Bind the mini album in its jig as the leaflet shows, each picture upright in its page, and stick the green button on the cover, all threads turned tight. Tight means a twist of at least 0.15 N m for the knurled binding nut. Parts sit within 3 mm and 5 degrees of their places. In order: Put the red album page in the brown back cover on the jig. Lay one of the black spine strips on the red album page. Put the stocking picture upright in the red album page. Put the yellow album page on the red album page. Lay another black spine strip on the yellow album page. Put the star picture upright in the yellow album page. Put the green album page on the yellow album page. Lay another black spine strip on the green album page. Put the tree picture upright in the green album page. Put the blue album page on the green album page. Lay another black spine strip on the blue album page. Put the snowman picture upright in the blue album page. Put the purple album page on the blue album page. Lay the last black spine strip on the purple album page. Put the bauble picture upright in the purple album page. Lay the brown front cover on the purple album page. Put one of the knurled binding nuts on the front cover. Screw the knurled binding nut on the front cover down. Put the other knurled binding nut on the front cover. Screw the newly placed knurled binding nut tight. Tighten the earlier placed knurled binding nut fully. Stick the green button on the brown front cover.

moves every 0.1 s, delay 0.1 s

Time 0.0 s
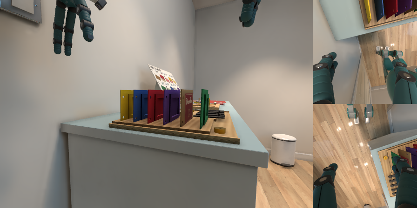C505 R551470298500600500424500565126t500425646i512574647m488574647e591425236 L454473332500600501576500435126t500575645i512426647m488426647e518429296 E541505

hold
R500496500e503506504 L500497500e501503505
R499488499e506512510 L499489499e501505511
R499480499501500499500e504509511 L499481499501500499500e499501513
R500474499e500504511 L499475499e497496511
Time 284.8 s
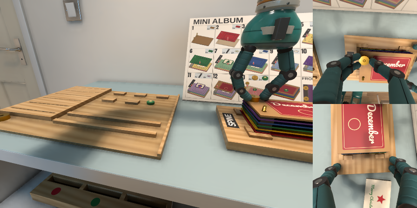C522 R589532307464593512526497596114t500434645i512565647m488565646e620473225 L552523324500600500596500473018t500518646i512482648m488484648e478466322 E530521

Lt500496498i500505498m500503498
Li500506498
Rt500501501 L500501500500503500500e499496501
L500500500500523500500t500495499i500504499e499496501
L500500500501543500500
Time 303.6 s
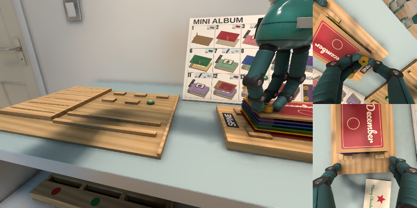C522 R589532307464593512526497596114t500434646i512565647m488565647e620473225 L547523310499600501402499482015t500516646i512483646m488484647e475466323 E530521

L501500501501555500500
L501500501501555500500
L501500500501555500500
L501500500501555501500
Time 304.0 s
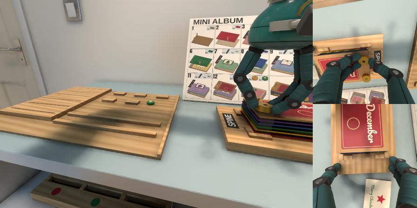C522 R589532307464593512526497596114t500434646i512565647m488565647e619473225 L547523310500600502420499560016t500516646i512483646m488484647e474467323 E530521

L501500500501555501500e499498501
L501500500501555500500
L500500499501555500500
L500500499501555500500
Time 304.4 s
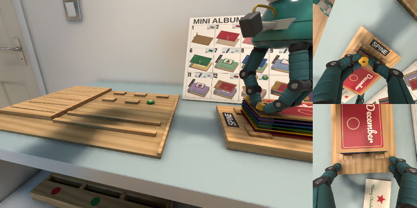C522 R589532307464593512526497596114t500434646i512565647m488565646e620472225 L548523310501600502481499598015t500516646i512483646m488484647e474466324 E530521

L500500499501555501500
L500500499501555501500e500498500
L500500499501555500500
L500500499501555500500
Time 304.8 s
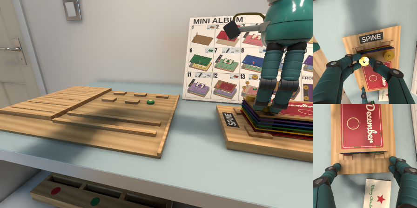C522 R589532307464593512526497596114t500434646i512565647m488565646e620472225 L548523310502600500559498581016t500517646i512484646m488485646e474466324 E530521

L500500499501555501500
L499500499501555501500e501499499
Rt500502500 L499500499500552500500
L499500500500532500500
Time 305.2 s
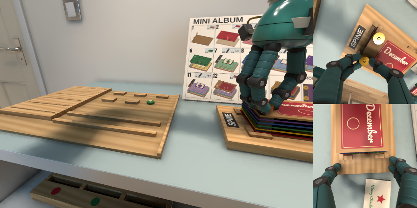C522 R589532307464593512526497596114t500434646i512565647m488565647e620472225 L548523310501600499600499502016t500517646i512484646m488485646e474467324 E530521

L499500500500511500500
hold
hold
L499500500501499501500t500495498i500503499m500502499
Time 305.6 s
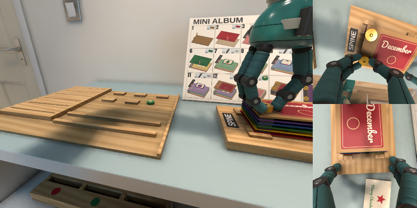C522 R589532307464593513526497596114t500434645i512565647m488565646e620473225 L548523310502600498600498492016t500517646i512484646m488485646e474467324 E530521

L499500501502498502500t500498499i500501500m500501500
Rt500503501 L499500501501496501500t500501500i500499500m500499500
L499500501500490500500t500502500i500497500m500497500
L499500501500473500500t500503500i500496500m500496500
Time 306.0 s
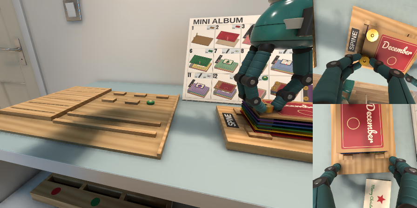C522 R589532307464593513526497596114t500434645i512565647m488565646e620473225 L548523310500600500600500496018t500519647i512484646m488485646e475467323 E530521

L500500501499455500500t500503500i500495500m500495500e500498500
L500501500499446500500t500505499m500495500
L500500500499445500500t500503499
L500500500499445500500e501499500
